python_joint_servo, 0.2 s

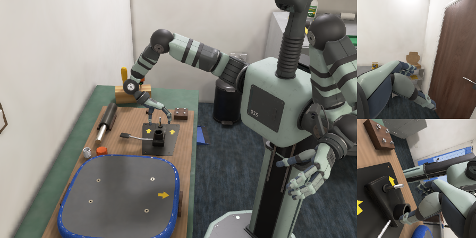R joints 123 39 -42 89 -50 -72 -170, 272 -435 107, 8 37 -93, -82 55 14, 72, tips 13 -3 105, 18 82 105, 3 81 105, -10 82 102. L joints 170 -18 -66 144 -69 19 31, 433 309 469, 75 -47 -47, -61 -76 -23, 81, tips 13 10 103, 18 -89 104, 3 -89 105, -11 -90 102. Torso joints 761. Base. Camera 944 594 992, -49 -65 -58, -81 59 2
right.servo_j([2.143, 0.686, -0.725, 1.545, -0.876, -1.262, -2.970])
right.gripper.move(0.072)
right.move_thumb(0.013, -0.003, 0.105)
right.move_index(0.018, 0.082, 0.105)
right.move_middle(0.003, 0.081, 0.105)
right.move_ring(-0.010, 0.082, 0.102)
left.servo_j([2.965, -0.310, -1.153, 2.511, -1.204, 0.323, 0.537])
left.gripper.move(0.081)
left.move_thumb(0.013, 0.010, 0.103)
left.move_index(0.018, -0.089, 0.104)
left.move_middle(0.003, -0.089, 0.105)
left.move_ring(-0.011, -0.090, 0.102)
torso.move(0.761)
base.move(0.000, 0.000, 0.000)

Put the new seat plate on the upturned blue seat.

right.servo_j([1.987, 0.693, -0.674, 1.472, -0.967, -1.197, -2.929])
right.move_thumb(0.012, -0.003, 0.104)
left.servo_j([2.965, -0.309, -1.152, 2.516, -1.205, 0.326, 0.531])
torso.move(0.763)
